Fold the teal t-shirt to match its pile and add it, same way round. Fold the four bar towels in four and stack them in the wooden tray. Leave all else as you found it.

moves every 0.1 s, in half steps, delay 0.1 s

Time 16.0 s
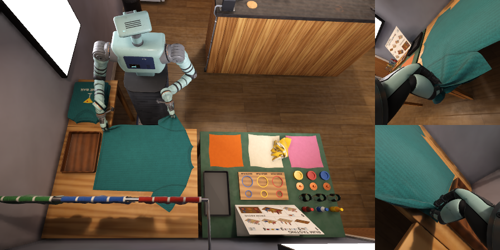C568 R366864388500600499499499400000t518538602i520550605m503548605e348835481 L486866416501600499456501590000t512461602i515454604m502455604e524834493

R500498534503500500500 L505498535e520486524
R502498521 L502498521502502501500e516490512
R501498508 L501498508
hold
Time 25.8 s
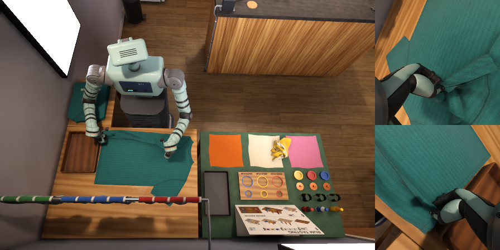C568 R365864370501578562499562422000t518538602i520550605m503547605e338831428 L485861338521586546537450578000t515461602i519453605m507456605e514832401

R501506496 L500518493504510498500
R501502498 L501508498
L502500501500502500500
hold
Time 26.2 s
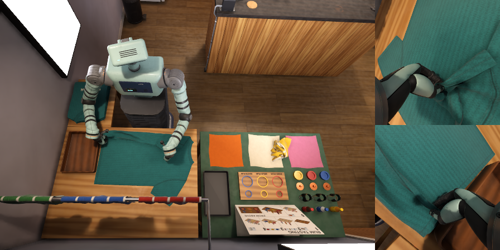C568 R366865368501577564500564423000t518538602i520550605m503547605e338831425 L486864337525585547541447574000t515461602i519453605m507456605e513830398

hold
hold
R502496501502500501500
hold
hold
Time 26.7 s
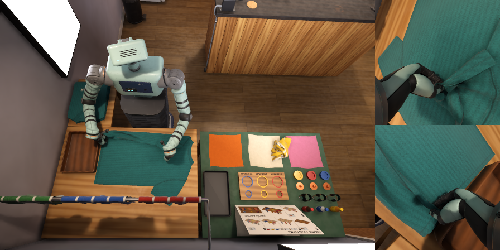C568 R366865368501577564499564423000t518538602i520550605m503547605e338830425 L486864337526585547541447574000t515461602i519453605m507456605e513830398

R499498502
R500498500 L499498504
R501498496 L500500507
R501498491 L500500510
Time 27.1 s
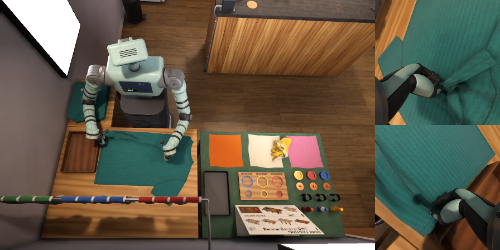C568 R366865368501576564499564424000t518538602i520550605m503547605e338830425 L486864337526585547541447574000t515461602i519453605m507456605e513830398

R500500490 L500500510
R500500493 L501500508
hold
hold
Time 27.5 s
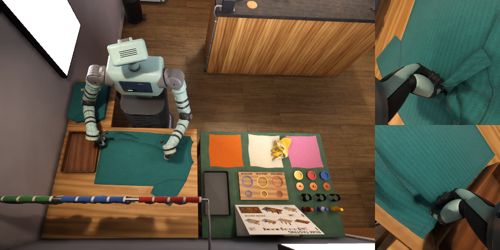C568 R365866366501576564499564424000t518538602i520550605m503547605e339830423 L486865338526585547541447574000t515461602i519453605m507456605e513831400

hold
R500496500 L498496499
R501494496t498518491i496484493m501493497 L497494498t501481490i497516492m498508495
R499492494t496501499i497496498m500501499 L498494496t499498498i498504497m497499498
R501492496t496492502i499500500m500503500 L498494496t498507502i498500500m498497500
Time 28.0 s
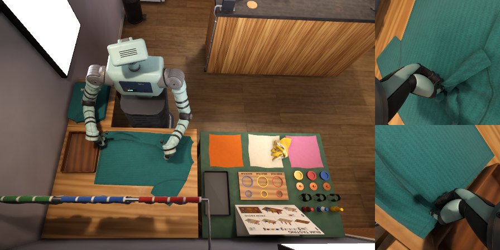C568 R366865365501577564499564423000t517538602i519550605m503547605e339830422 L485865338526585547541447574000t515461602i520453605m506456605e513831399

R501492496t496483503i501507501m500510501 L498494496t498515502i498493500m498490500
R500494497t497477502i501515500m500516501 L498496496t498522502i499487500m499484501
R500496500t498483501i500513500m500512501 L498496499t499520501i499484500m499485501
R500496500t500492500i500507500m500506500 Lt500511500i500490500
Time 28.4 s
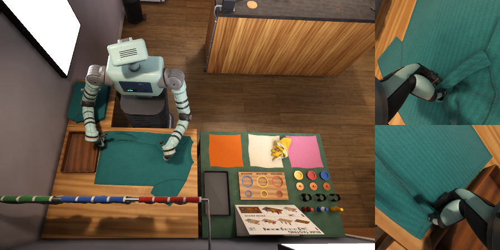C568 R365864364501576564499564424021t513523605i518557606m503557605e338830421 L485864337526585547541447574016t513474604i518446605m503446605e513830398

Ri500501500 Li500496500m500496500
hold
hold
R501496498t500501500 L500498497
R501496496 L499496494
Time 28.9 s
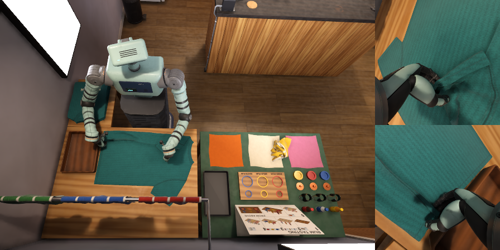C568 R365864364501576564499564424036t513515605i518563605m503563605e338830421 L484864337526585547541447574036t513485604i517436605m503436605e512830398

R501496491 L496494492t500499500
R501496488 L494494488
R501496488 L495496489
R500496493 L496496495
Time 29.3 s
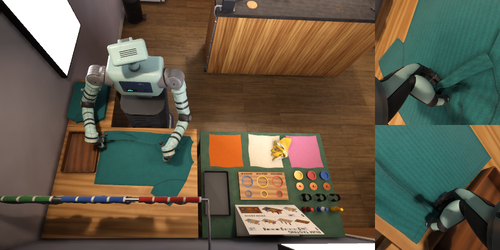C568 R365864362501576564499564424035t513516605i518563605m503563605e338829418 L483864334526585547541447574036t513485604i517436605m503436605e512829396

L498496499
R502496501
R502496501
hold
R500494500 L500496500
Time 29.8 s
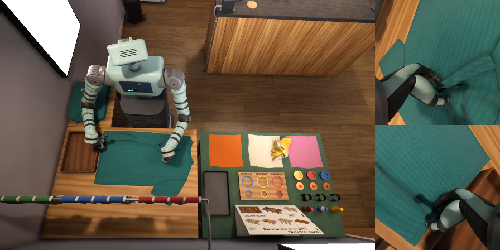C568 R365864360501577564499564424035t513516605i518563605m503563605e338829417 L483864333526585547541447574035t513484604i517436605m503436605e511829395

R500482490494500501500 L497484490495500504500
R500468476488500499500 L492468477491500506500
R501456461483500500500e482478470 L489454463485500507500
R500446448480500501500e485476462 L489446453483500507500
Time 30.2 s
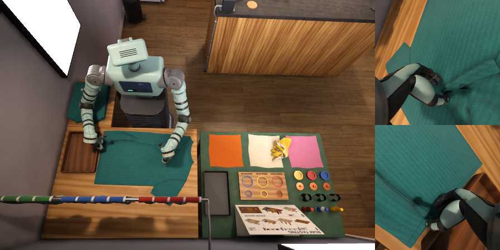C568 R365859356501580560499560420035t513516605i518563605m503563605e338828415 L482859329523587543542452577035t513484604i517436605m503436605e511828393

R498448440478500499500 L490448449480504503500
R499454436478500499500t500499500 L492452445478506499500t500501500
R499456436478500499500 L493454444478506497500
R499456433477500501500i500501500m500501500 L495456445478506497500
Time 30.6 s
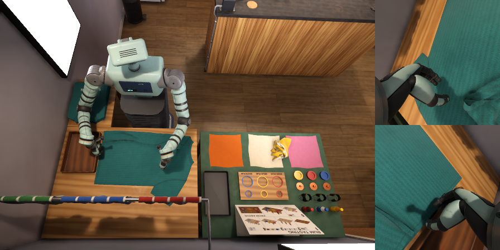C568 R365849342501589546500546411035t513515605i518563605m503563605e337824407 L479849317523593528545464582036t513485604i517436605m503436605e510824386

R497460432477502501500e521492461 L496458443480506498500
R498462430477500501500e522490459 L494460442480506498500
R498464427477500501500e517486458 L494462442478506497500
R497466424477500501500 L497466442478506497500m500499500
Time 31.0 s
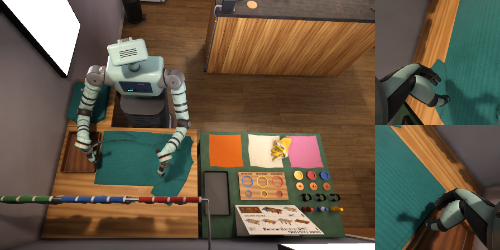C568 R364841325501595531499531405036t513515605i518564605m503564605e340821398 L478840303526596513548476584036t513485604i517436605m503436605e510817379

R496472423477500501500 L498468440478506497500
R497474422477500501500t500499500 L497470439478508497500t500501500i500499500
R496478419477500501500 L497476439478508497500
R496484419477500501500 L498480440480506498500
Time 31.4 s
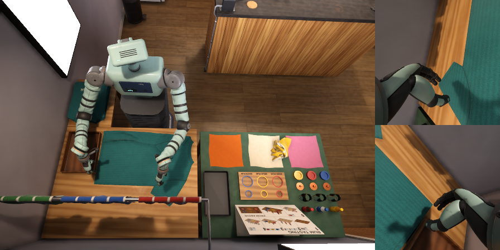C568 R364836307500599516499516401037t513515604i518564605m503564605e343817389 L478834288529596496552488584037t513485604i517436605m503436605e509811372

R496490433482500502500 L499484450482504497500
R498494452486500500500 L501490464487504498500
R500496476 L500496483
hold
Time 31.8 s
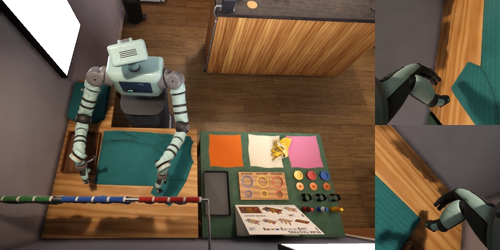C568 R363834293500600504499504400037t513514604i518564605m503564605e345812383 L477832277531594485555496584038t513486604i517436605m503435605e507806368

hold
hold
hold
hold
R500502503 L500502503
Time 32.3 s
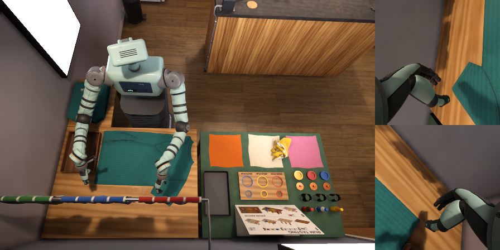C568 R363834292500600504499504400037t513514604i518564605m503564605e345812382 L477832277530594484555496584038t513486604i517436605m503435605e507805368

R500514503e502516497 L500514503e497518498
R500530503e502536494 L500528503e498538496
R502544501e499548494 L502544501e499552494
R500550500e499550494 L500552500e498554496
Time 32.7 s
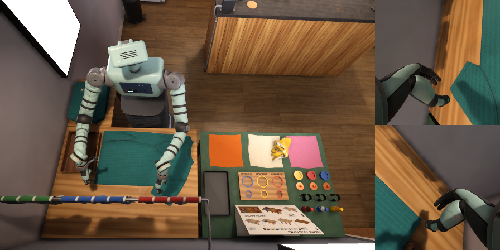C568 R363839293500600504499504400037t513514604i518564605m503564605e345816383 L477836278530594484555496584038t513486604i517436605m503435605e507810368

R500546500e498548496 L499548502e498552496
R500534503500500500500e496544492 L500534503500500500500e500548493
R501534506e496544492 L502532504e501548491
R500534503e496544492 L500534503e501548491
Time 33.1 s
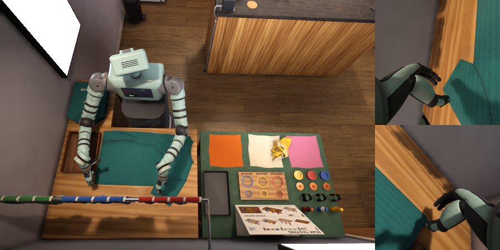C568 R363850292500600504499504400037t513514604i518564605m503564605e345827382 L477847277530594485555496584038t513486604i517436605m503435605e507822367

R499534502e497544490 L500534503e501550491
R502534501e494546491 L500534503e501550491
R503534502e494546491 L502534501e501552491
R500524503e491544489 L502524501e501550488
